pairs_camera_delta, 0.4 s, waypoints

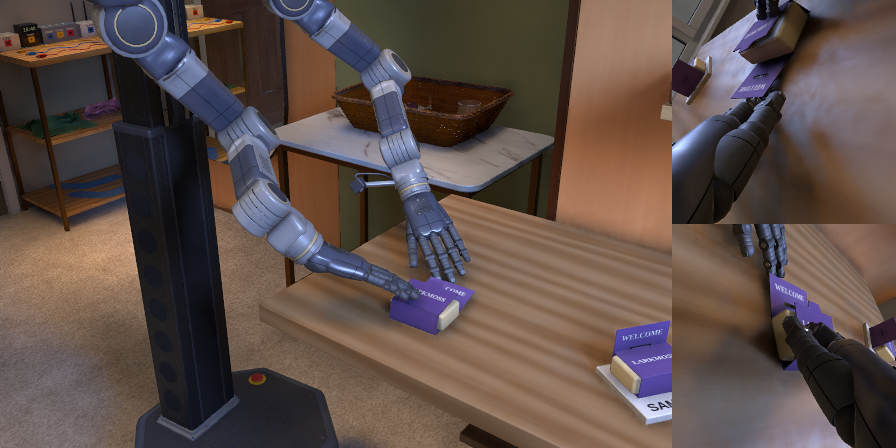R 27 147 1120, 15 95 27, 97 -20 15, 28, tips 55 104 75, 27 141 99, 4 153 102, -18 145 97, -40 123 85. L 178 82 1326, 22 90 37, -19 -33 92, 29, tips 56 -104 74, 27 -143 97, 5 -154 102, -18 -145 98, -40 -121 88. Base. Camera 624, -3 -91 -42

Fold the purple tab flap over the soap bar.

R: position x=-4 y=+3 z=-5 rotation rx=+0.0 ry=+0.0 rz=+0.1 grip=+1 thumb thumb_x=+0 thumb_y=+0 thumb_z=+0 index index_x=+1 index_y=+1 index_z=-1 middle middle_x=+0 middle_y=+1 middle_z=+0 ring ring_x=+0 ring_y=+0 ring_z=+0 little little_x=+0 little_y=+0 little_z=+0 | L: position x=+0 y=+0 z=+0 grip=-1 thumb thumb_x=+0 thumb_y=+0 thumb_z=+0 index index_x=+0 index_y=+0 index_z=+0 ring ring_x=+0 ring_y=+0 ring_z=+0 little little_x=-1 little_y=-2 little_z=-3
